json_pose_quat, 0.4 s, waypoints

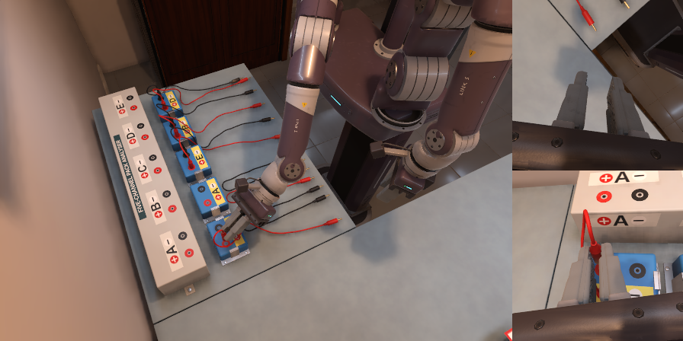R 534 234 98, 80 17 -58, 21 -98 0, 11. L 178 337 199, 11 -14 -98, -77 -64 1, 25. Base. Camera 613 550 870, -24 -49 -84, -90 43 0
{"right": {"position": [0.534, 0.234, 0.098], "rotation": [0.049, -0.883, -0.091, -0.458], "gripper": 0.011}, "left": {"position": [0.178, 0.337, 0.199], "rotation": [0.039, 0.901, -0.424, 0.077], "gripper": 0.025}, "base": [0.000, 0.000, 0.000]}

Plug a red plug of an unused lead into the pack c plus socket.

{"right": {"position": [0.533, 0.235, 0.088], "rotation": [0.050, -0.883, -0.092, -0.458], "gripper": 0.000}, "left": {"position": [0.177, 0.337, 0.199], "rotation": [0.040, 0.901, -0.424, 0.078]}}
